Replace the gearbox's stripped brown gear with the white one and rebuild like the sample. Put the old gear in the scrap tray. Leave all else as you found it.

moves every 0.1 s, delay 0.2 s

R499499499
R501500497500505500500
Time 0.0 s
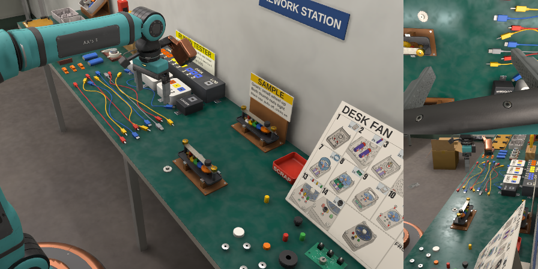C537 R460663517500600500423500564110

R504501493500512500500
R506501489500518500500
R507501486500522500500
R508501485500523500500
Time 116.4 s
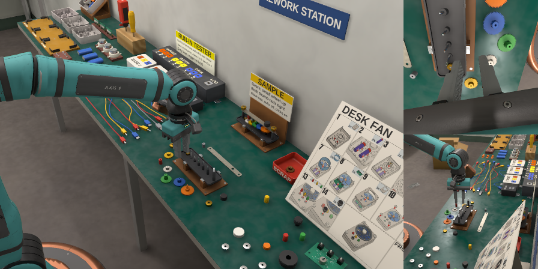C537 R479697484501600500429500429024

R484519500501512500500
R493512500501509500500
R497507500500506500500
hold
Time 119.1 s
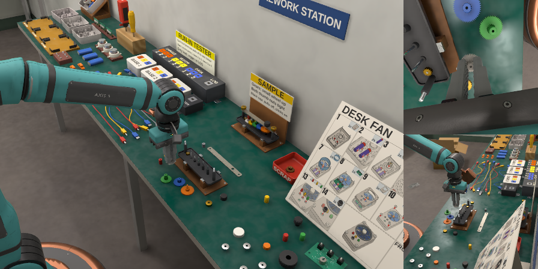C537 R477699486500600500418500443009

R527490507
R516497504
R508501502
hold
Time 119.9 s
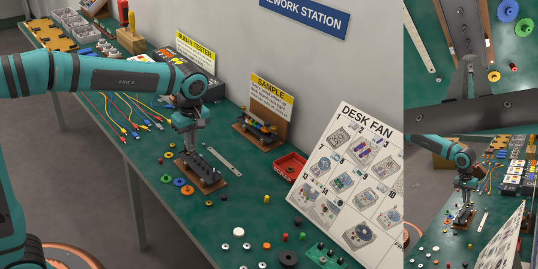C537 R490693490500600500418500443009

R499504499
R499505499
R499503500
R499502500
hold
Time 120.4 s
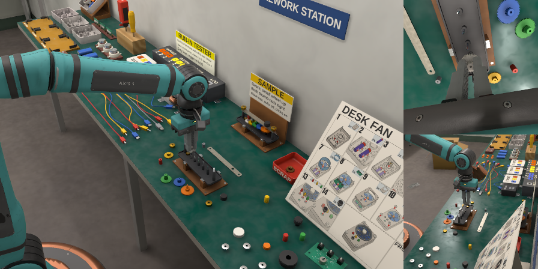C537 R490695490500600500418500443009

hold
hold
R499506500
R499513500
R499517500
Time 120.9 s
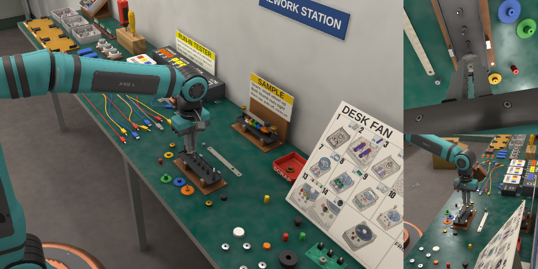C537 R490695490500600500418500443009

R499515499
R499510499
R499506499
hold
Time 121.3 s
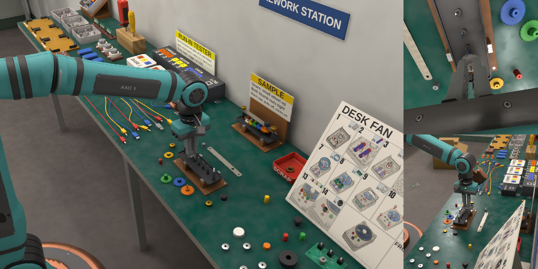C537 R490700490500600500418500443009

R499501500500500500515
hold
hold
hold
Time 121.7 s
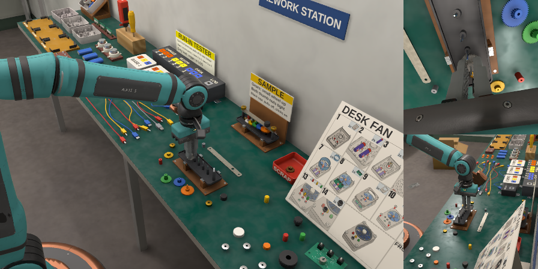C537 R490702490500600500418500443023

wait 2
R499489500
R498479500
R493466503
R486460508
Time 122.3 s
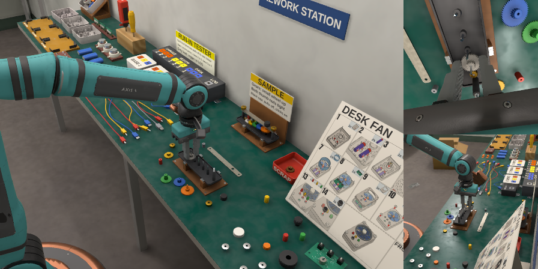C537 R490699490500600500418500443024

R475467515
R465481522
R459504525
R459524525
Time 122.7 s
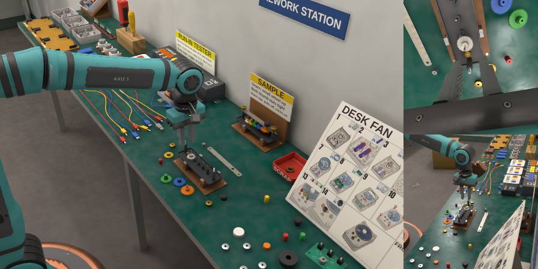C537 R484689494500600500418500443024

R467536519
R477539513
R488532507
R494523503
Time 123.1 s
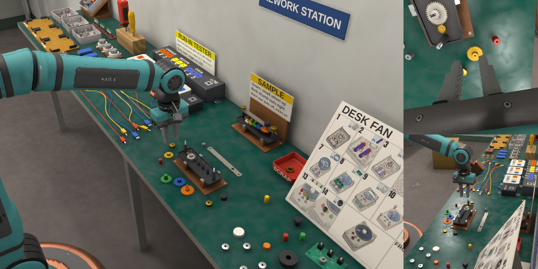C537 R472699501500600500418500443024

R497513501
R498507500
hold
hold
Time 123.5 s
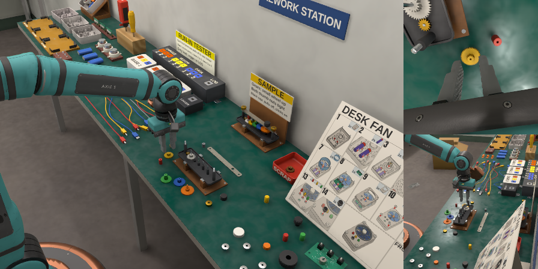C537 R471705502500600500418500443024

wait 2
R500504500
R500509500
R499512499
R499510499
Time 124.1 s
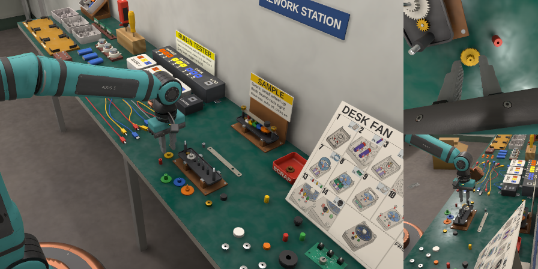C537 R471706502500600500418500443024

R499507499
hold
hold
R499500500
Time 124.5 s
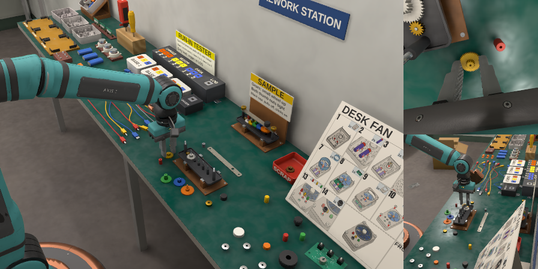C537 R471710502500600500418500443024

R499499500500500500476
hold
hold
hold
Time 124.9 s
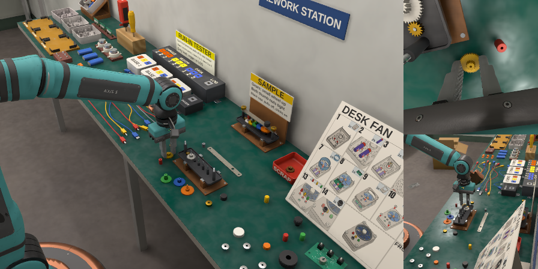C537 R471710502500600500418500443010

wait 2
R499490499
R500480499
R503464497
R508453493
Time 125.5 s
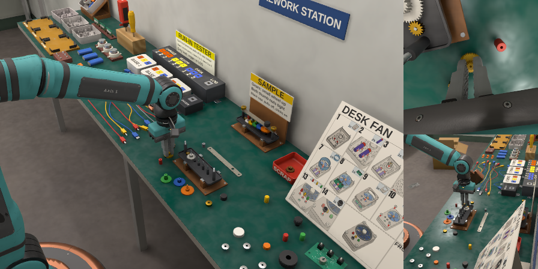C537 R471708502500600500418500443009

R517449486
R527451479
R538464471
R544478467
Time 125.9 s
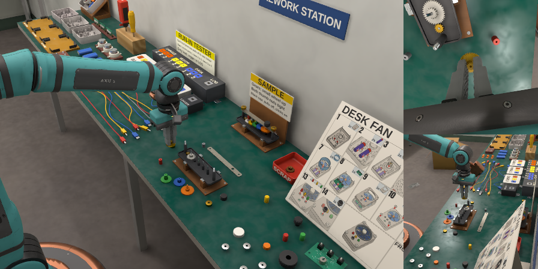C537 R476692498500600500418500443009

R542495467
R535507473
R522513482
R512514490
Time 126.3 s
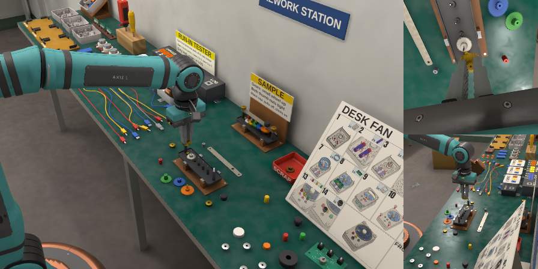C537 R490688488499600500418499443009

R504510496
R500507498
R499503500
hold
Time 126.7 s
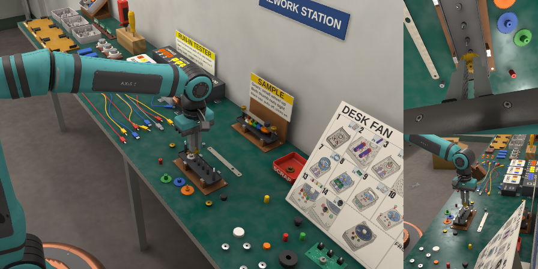C537 R493693486499600500418500443009

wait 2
R499501500
R499504500
R499505500
hold
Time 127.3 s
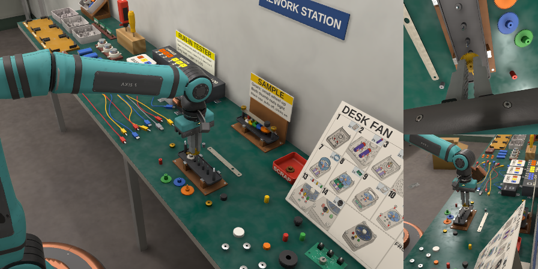C537 R493693486500600500418500443009

R499501500
hold
hold
R499505499
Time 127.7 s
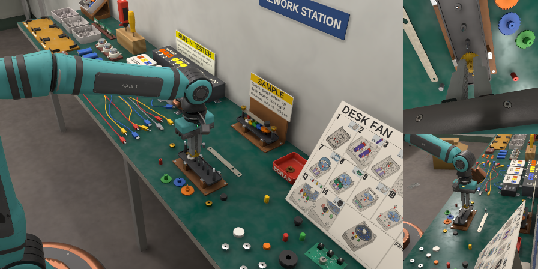C537 R493695486499600500418499443009

R499511499
R499514500
R499512500
R499508500
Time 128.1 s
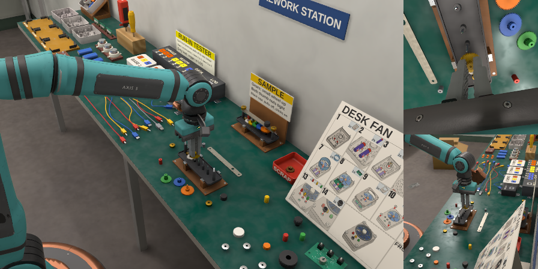C537 R493698486499600500418499443009

R499505500
hold
R499500500500500499515
hold
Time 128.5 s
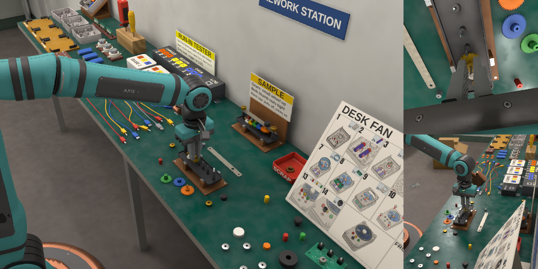C537 R493700486499600500418499443009

hold
hold
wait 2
R498490499
R498481499
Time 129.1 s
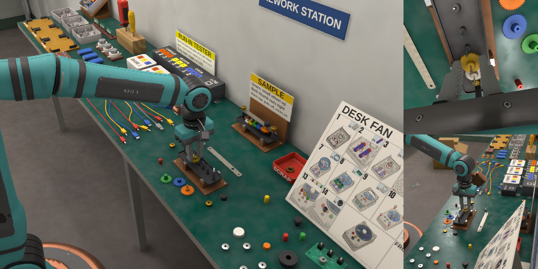C537 R493701486500600500418500443024

R493472497
R487471493
R474482486
R463495479
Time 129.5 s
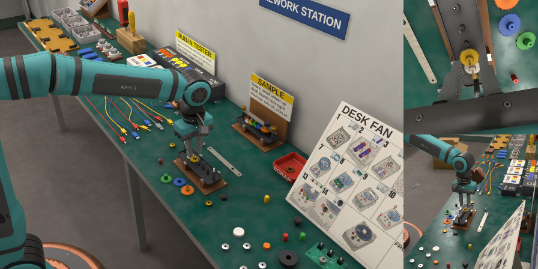C537 R492694485500600500418500443024

R455510475
R454519474
R460522478
R469521483
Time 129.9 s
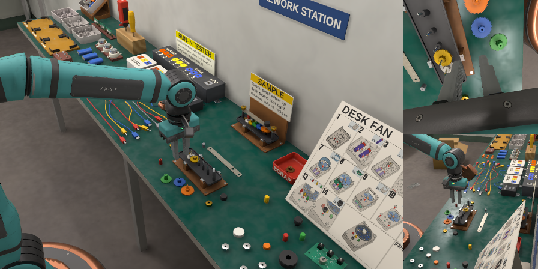C537 R479695477501600500418500443024

R481517490
R491514494
R497509498
R499506499
